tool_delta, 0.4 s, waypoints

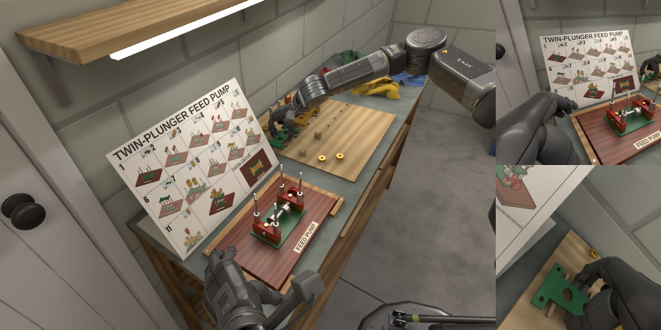R 75 583 815, 6 99 8, -81 0 59, 35, tips 15 22 125, 24 72 126, 6 72 126, -10 41 66, -21 40 59. L -26 457 242, 29 79 54, 73 18 -66, 96, tips 15 12 123, 21 -106 124, 4 -106 125, -13 -107 122, -28 -104 102. Base. Camera 610, -5 65 75, 100 8 0

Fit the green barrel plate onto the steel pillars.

R499500486500500500483t502527492i498485496m499485495r500500495l501501496 L500500500 B500500500
